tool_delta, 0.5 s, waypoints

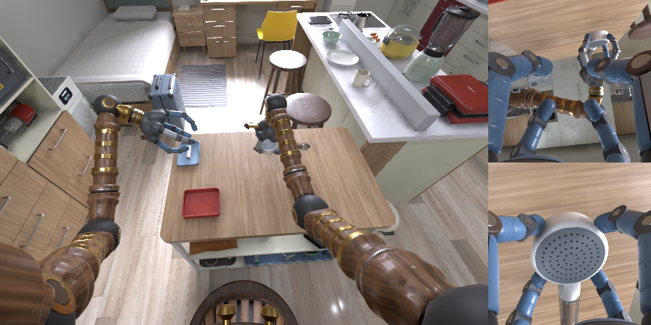R 121 780 702, 0 99 16, 73 -11 68, 87, tips 0 -53 178, 53 0 178, -1 54 178, -53 0 178. L -219 606 581, 82 57 5, -38 47 80, 65, tips 0 42 179, 42 0 179, 0 -42 179, -42 0 179. Base. Head 2 53. Camera 861, 0 80 60, 100 0 0

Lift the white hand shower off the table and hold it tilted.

R485488468506516410486t500526491i462500485m501461484r538500484 L494496509500499506499t500500500i500500500m500500500r500500500 B500500500 E500499
